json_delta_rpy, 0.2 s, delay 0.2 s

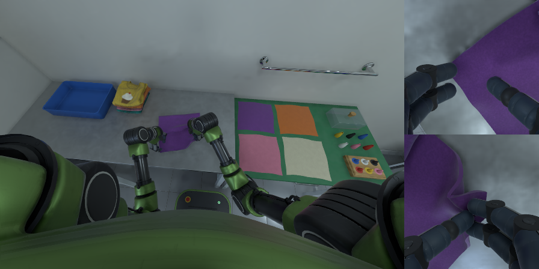R 459 72 61, 0 0 -100, -58 -81 0, 0, tips 0 -6 143, 12 5 147, -12 0 144. L 396 268 51, 0 0 -100, 92 -39 0, 29, tips 0 24 145, 12 -23 146, -12 -23 146. Base. Head 5 62. Camera 96 7 784, 47 4 -88, 9 -100 0

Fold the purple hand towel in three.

{"left": {"position": {"x": 1.0, "y": -1.0, "z": -5.9}, "rotation": {"roll": -0.2, "pitch": 0.3, "yaw": 6.3}, "grip": 0.24}}
